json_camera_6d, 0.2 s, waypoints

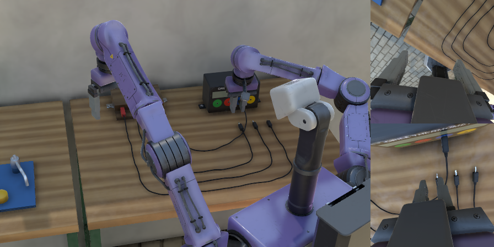R 172 -54 2036, -6 69 72, 97 -12 20, 22. L -194 -44 1652, -3 81 59, 80 -34 50, 94. Base. Camera 1227, 3 -81 -59
{"right": {"position": [0.172, -0.054, 2.036], "rotation": [-0.220, -0.714, 0.665, 0.974, -0.117, 0.196], "gripper": 0.022}, "left": {"position": [-0.194, -0.044, 1.652], "rotation": [-0.606, -0.483, 0.632, 0.795, -0.340, 0.502], "gripper": 0.094}, "base": [0.000, 0.000, 0.000]}

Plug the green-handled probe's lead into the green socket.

{"right": {"position": [0.172, -0.042, 2.045], "rotation": [-0.218, -0.722, 0.657, 0.974, -0.117, 0.194], "gripper": 0.022}, "left": {"position": [-0.194, -0.044, 1.651], "rotation": [-0.606, -0.483, 0.632, 0.795, -0.340, 0.502], "gripper": 0.094}, "base": [0.000, 0.000, 0.000]}
